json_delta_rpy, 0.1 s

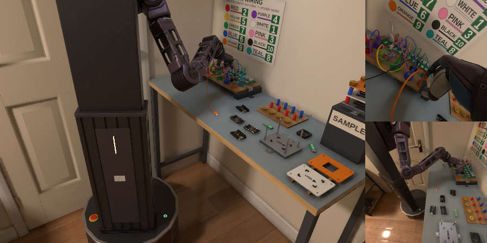R 232 -489 943, 22 -5 -97, 48 -86 15, 3, tips 15 27 91, 15 48 92, 6 38 52, -8 36 47, -18 35 43. Base. Camera -1058 -228 1446, 85 -4 -53, -4 -100 1

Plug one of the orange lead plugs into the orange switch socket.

{"arm": {"position": {"x": 2.6, "y": -4.8, "z": 0.6}, "rotation": {"roll": 3.7, "pitch": -4.3, "yaw": 0.1}, "grip": 0.00, "thumb": {"thumb_x": 0.0, "thumb_y": -1.5, "thumb_z": 1.0}, "index": {"index_x": -0.1, "index_y": 1.0, "index_z": 1.0}}}
